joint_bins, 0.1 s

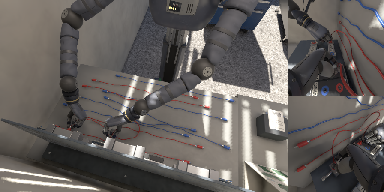R joints 37 55 -58 77 65 -30 -101, 622 -410 77, 76 -38 -53, 2 82 -57, 0, tips 15 36 124, 16 54 126, 6 44 72, -10 40 64, -21 39 58. L joints 45 -11 -72 41 18 -8 -33, 625 -207 67, 76 -11 -63, 2 99 -15, 0, tips 15 -36 125, 16 -56 126, 6 -43 74, -10 -40 66, -22 -39 59. Torso joints 864. Base. Camera 780 11 848, -46 -13 -88, -24 97 -1

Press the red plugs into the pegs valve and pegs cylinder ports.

131 126 128 124 135 125 120 0 128 128 128 129 127 127 128 128 127 128 128 127 128 129 127 137 127 109 120 144 137 133 0 128 127 128 128 129 127 128 128 127 128 128 127 128 128 127 128 128 128 128
